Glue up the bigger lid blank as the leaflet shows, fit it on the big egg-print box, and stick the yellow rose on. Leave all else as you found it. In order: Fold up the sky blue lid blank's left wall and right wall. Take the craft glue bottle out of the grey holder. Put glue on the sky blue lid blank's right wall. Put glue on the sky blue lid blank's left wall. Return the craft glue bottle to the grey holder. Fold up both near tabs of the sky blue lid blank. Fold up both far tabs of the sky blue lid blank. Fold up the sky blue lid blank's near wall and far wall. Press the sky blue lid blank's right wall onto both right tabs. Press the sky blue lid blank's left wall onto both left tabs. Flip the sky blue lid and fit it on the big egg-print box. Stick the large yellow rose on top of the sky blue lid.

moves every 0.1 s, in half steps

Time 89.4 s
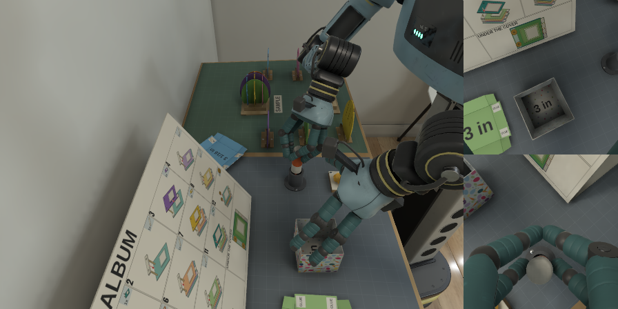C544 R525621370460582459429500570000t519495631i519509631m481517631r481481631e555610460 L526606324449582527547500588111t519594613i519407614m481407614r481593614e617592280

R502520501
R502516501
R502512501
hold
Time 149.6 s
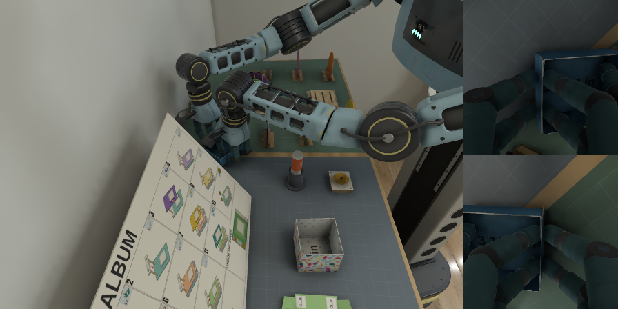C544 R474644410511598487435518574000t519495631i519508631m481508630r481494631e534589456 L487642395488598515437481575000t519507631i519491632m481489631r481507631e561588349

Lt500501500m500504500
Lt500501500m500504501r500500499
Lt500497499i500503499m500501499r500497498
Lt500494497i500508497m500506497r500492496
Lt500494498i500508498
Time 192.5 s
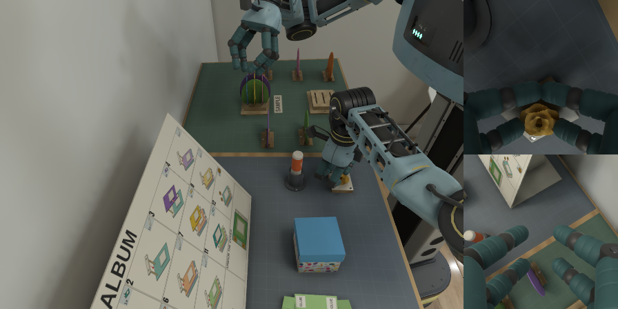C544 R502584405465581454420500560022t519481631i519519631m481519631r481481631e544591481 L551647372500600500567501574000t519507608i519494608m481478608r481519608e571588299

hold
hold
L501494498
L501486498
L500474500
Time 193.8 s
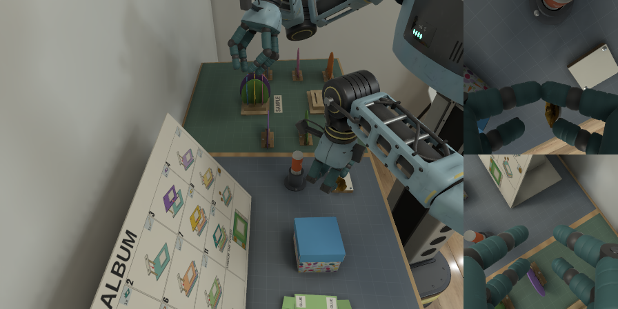C544 R502584405465581454420500560022t519481631i519519631m481519631r481481631e544591481 L540626353500600500567500574000t519507609i519493609m481479608r481518608e577576286

L446468400500500500500m500504501r500496501e533460459
L448478404m500505500r500496500
L453484411i500502499m500505500r500495500
L461490426m500505500r500495500
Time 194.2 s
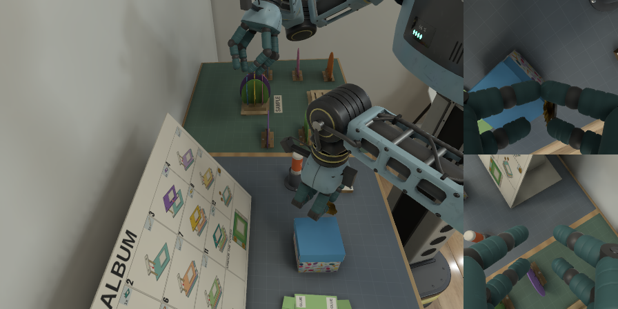C544 R502584405465581454420500560022t519481631i519519631m481519631r481481631e544592481 L530622335500600501567499574000t519507610i519493610m481484609r481513609e583570279

L469494441t500498499m500505500r500495500
L482498463m500505500r500495500
Lm500505500r500495500
Lt500499499m500505500r500496500
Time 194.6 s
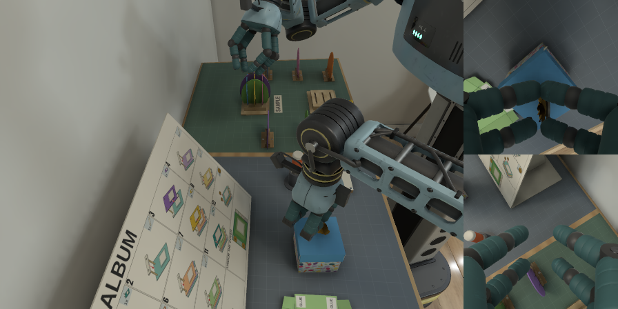C544 R502584405465581454420500560022t519481631i519519631m481519631r481481631e544592481 L526621327500600501567500574000t519506610i519493610m481490609r481507609e585569278

Lm500505500
Lt500500499i500500499m500503500r500500501
Lt500498498i500503497m500502498r500498498
L502498501
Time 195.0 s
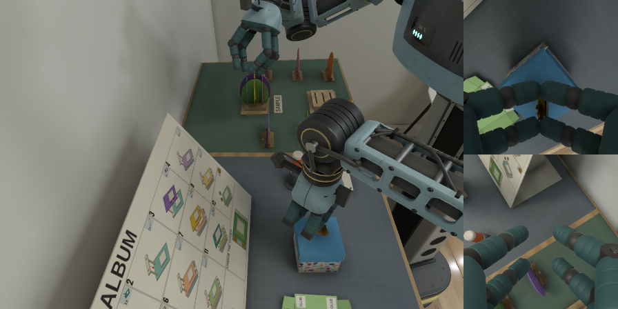C544 R502584405465581454420500560022t519481631i519519631m481519631r481481631e544592481 L526621327500600500567500574000t519506609i519493610m481493610r481506610e585569278

hold
L502498504
hold
Lt500499499r500498499
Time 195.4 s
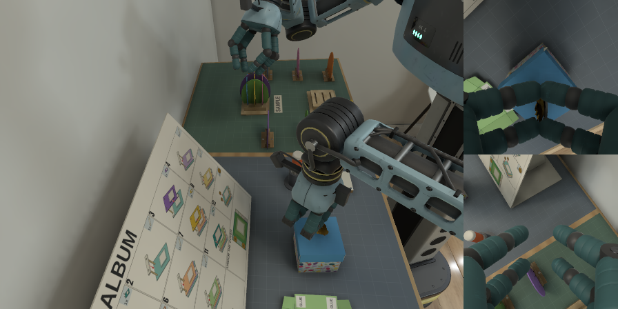C544 R502584405465581454420500560022t519481631i519519631m481519631r481481631e544592481 L526621327500600500567500574000t519506609i519493609m481492609r481505609e584569278

Li500502498
hold
hold
L500498497
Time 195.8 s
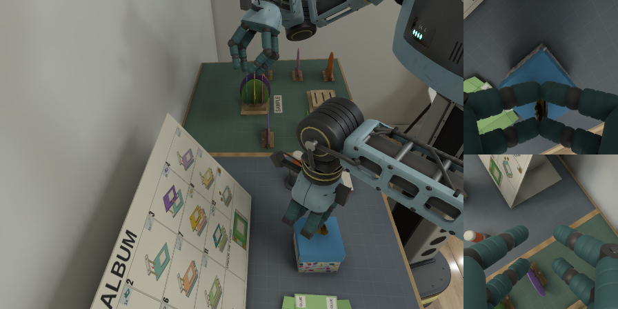C544 R502584405465581454420500560022t519481631i519519631m481519631r481481631e544592481 L526621328500600500567500574000t519506609i519493609m481492609r481505609e584569278

L497498495
L494500492i500502499
L492500491
L494500489
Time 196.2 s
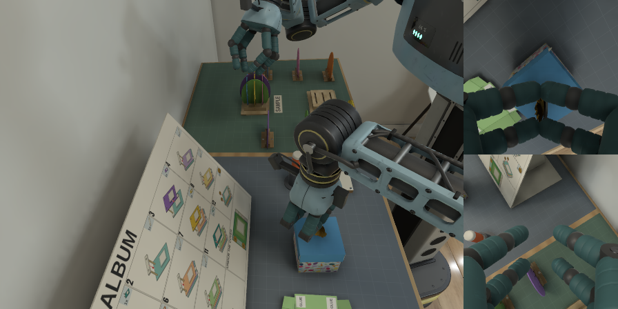C544 R502584405465581454420500560022t519481631i519519631m481519631r481481631e544592481 L525621326500600500567500574000t519506609i519493609m481492609r481505609e584569278

L494500489
L495500490m500501499
L492500491t500500499
L492500491
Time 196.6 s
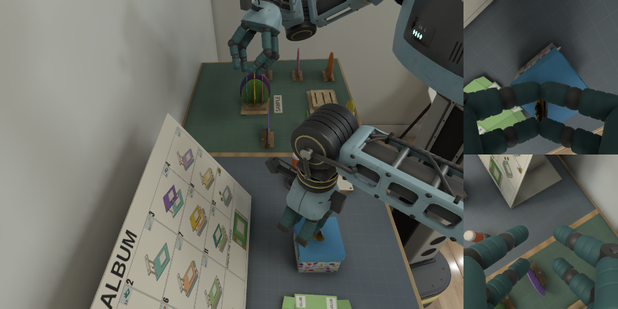C544 R502584405465581454420500560022t519481631i519519631m481519631r481481631e544592481 L523621324500600500567500574000t519506609i519493609m481492609r481505609e584568278

L492500491i500501499
L494500492
L492500491i500501499
L494500492
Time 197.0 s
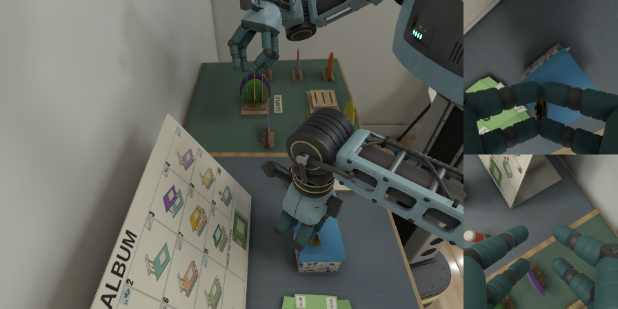C544 R502584405465581454420500560022t519481631i519519631m481519631r481481631e544592481 L521621322500600500567500574000t519507608i519493609m481492609r481505609e584568278

L497500495
Lt500499500
L504500501i500502499
L508502507
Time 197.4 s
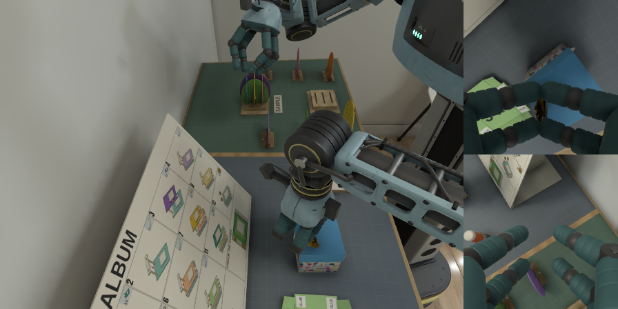C544 R502584405465581454420500560022t519481631i519519631m481519631r481481631e544592481 L521622322500600500567500574000t519507609i519493609m481492609r481505609e584568278

L511502509
L511502509m500502499
L511502509t500498499
L509502508
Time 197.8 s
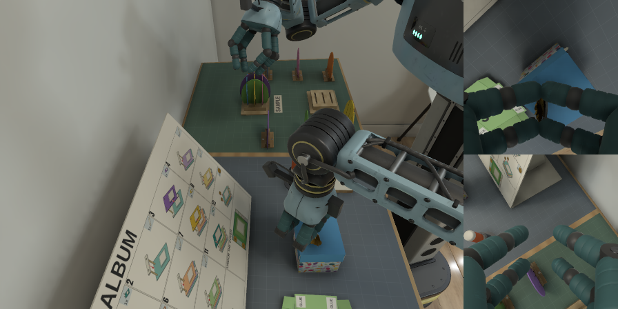C544 R502584405465581454420500560022t519481631i519519631m481519631r481481631e544592481 L522622323500600500567500574000t519507609i519494609m481492609r481505609e584569278

L509502511
L509502511t500499499
L509502511
L511502509
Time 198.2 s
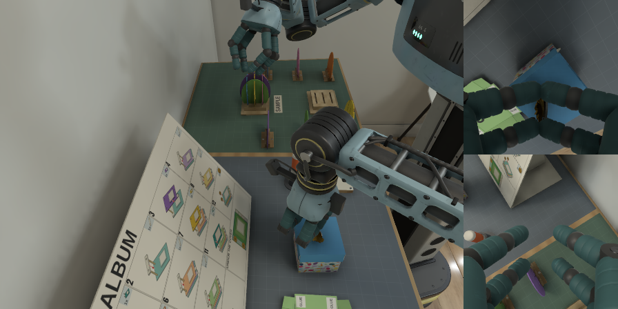C544 R502584405465581454420500560022t519481631i519519631m481519631r481481631e544592481 L524623325500600500567500574000t519506609i519493609m481492609r481505609e584569278

L509504508
L509504508
L511504509
L511504509
